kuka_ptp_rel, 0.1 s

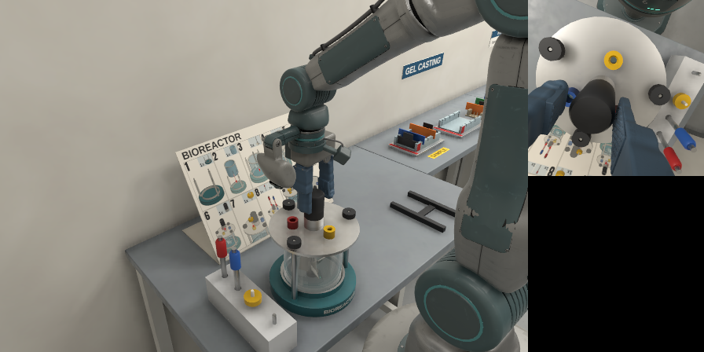R joints 2 -4 128 0 55 -4, 376 -15 233, 0 0 -100, -3 100 0, 52. Torso joints 149. Base. Camera -100 491 698, 67 -56 -49, -66 -75 -4

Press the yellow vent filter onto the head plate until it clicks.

PTP_REL {A1 -0.05, A2 -0.93, A3 -1.39, A4 -0.02, A5 2.33, A6 -0.18}
